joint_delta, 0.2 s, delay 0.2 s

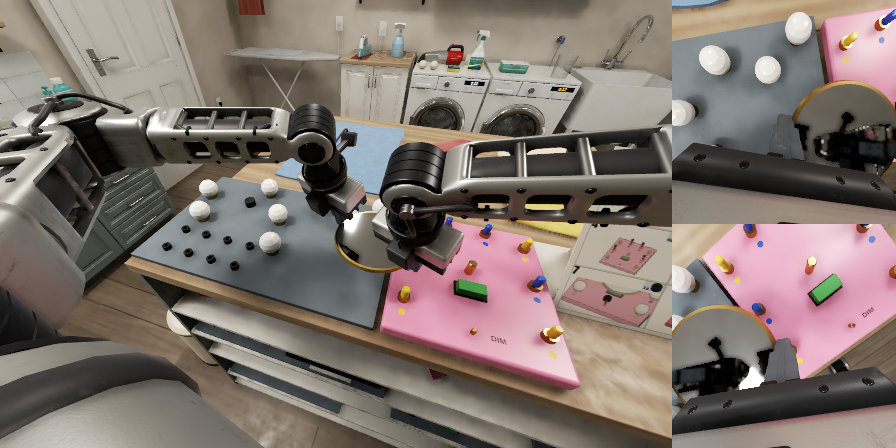R joints 103 1 -106 98 -98 82 -67, 413 47 1011, 33 -12 -94, -26 -96 3, 0. L joints 85 57 -88 118 71 -77 49, 454 206 1013, 33 -6 -94, -24 -97 -2, 0. Torso joints 473. Base. Head 28 43. Camera 113 39 1351, 65 34 -68, 47 -88 0

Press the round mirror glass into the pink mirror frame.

R510637480555478460423500 L511332494399495493559500 T499 B500500500
